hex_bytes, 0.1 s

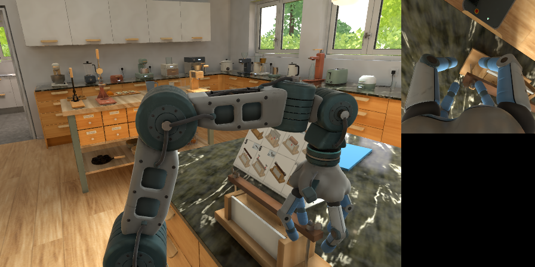R 225 378 470, 0 100 0, -20 0 98, 63, tips 0 -45 157, 44 0 157, 0 37 156, -44 0 157. Base. Camera 553, -1 32 95, 100 3 0

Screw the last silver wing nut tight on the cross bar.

7AB82C7F57FC7FF7AB8B5800800800800800800800812800800800800800800800
